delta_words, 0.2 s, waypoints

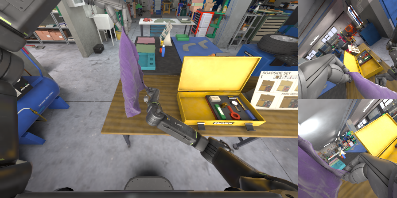R -6 399 441, -60 21 77, 77 -11 63, 0, tips 13 34 105, 19 41 105, 2 40 106, -11 39 102, -23 40 91. L -84 102 426, 26 96 5, -95 27 -15, 0, tips 9 -33 106, 15 -42 105, 2 -40 106, -10 -38 102, -23 -40 92. Base. Head 0 48. Camera 1421, 0 74 67, 100 0 0

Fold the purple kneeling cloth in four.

R right 24 up 35 near 23 tipnear 6 ccw 7 tipright 10t502520492i497489495m501494497r500501500l500500500 L left 17 down 17 near 21 tipaway 4 tipright 4 open 1t506477490i502512495m502507496r500499500l500500500 E499500
